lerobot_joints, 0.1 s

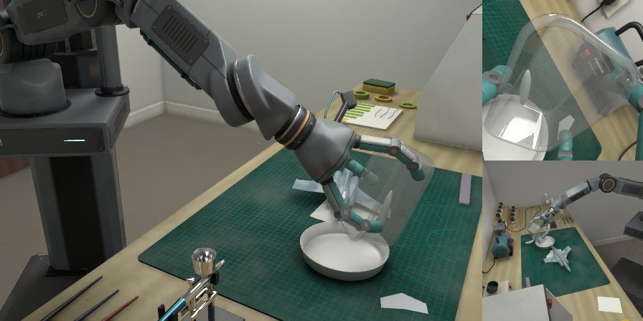R joints -43 69 48 58 38 -20, 585 668 126, 14 81 -57, 98 -4 19, 99, tips 0 -66 145, 44 29 147, -45 30 147. Torso joints 489. Camera 1150 417 438, -91 7 -41, 7 100 0
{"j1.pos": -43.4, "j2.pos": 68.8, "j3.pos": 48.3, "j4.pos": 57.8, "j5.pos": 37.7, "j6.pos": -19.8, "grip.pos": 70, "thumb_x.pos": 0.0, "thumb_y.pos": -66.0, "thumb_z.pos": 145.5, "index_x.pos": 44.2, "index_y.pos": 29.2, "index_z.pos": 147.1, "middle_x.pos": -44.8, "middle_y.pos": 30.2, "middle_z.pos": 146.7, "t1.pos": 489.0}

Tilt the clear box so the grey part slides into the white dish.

{"j1.pos": -43.2, "j2.pos": 70.8, "j3.pos": 49.0, "j4.pos": 73.1, "j5.pos": 38.1, "j6.pos": -33.7, "grip.pos": 59, "thumb_x.pos": 0.0, "thumb_y.pos": -50.5, "thumb_z.pos": 146.9, "index_x.pos": 40.2, "index_y.pos": 16.1, "index_z.pos": 146.7, "middle_x.pos": -38.6, "middle_y.pos": 15.4, "middle_z.pos": 145.8, "t1.pos": 489.0}
